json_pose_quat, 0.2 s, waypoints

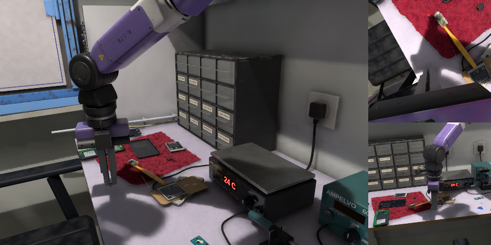R 524 379 42, 2 6 -100, 97 -23 0, 5. Camera 442 -221 367, 40 86 -31, 90 -44 -3
{"arm": {"position": [0.524, 0.379, 0.042], "rotation": [0.019, -0.783, -0.621, -0.026], "gripper": 0.005}}

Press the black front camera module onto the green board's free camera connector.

{"arm": {"rotation": [0.018, -0.783, -0.621, -0.027], "gripper": 0.000}}
